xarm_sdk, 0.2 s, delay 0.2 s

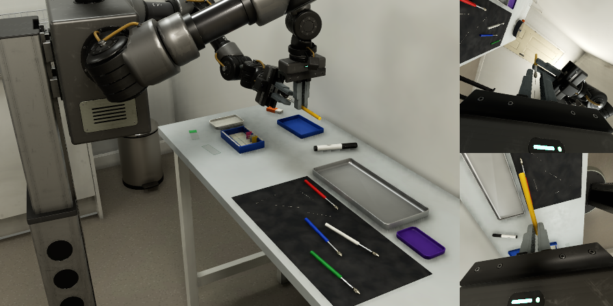R 532 -110 238, 0 0 -100, -100 -9 0, 7. L 526 -38 231, 9 -100 0, 34 3 94, 16. Camera -36 -1265 751, 27 85 -45, 95 -32 -3
right.set_servo_cartesian([531.9, -110.4, 237.9, -179.9, 0.0, -84.6])
right.set_gripper_position(56)
left.set_servo_cartesian([526.1, -38.4, 231.1, 90.1, 20.0, 5.0])
left.set_gripper_position(124)

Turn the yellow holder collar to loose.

right.set_servo_cartesian([532.0, -109.9, 237.8, -179.9, -0.1, -84.6])
right.set_gripper_position(3)
left.set_servo_cartesian([527.2, -45.6, 230.9, 90.1, 20.1, 5.2])
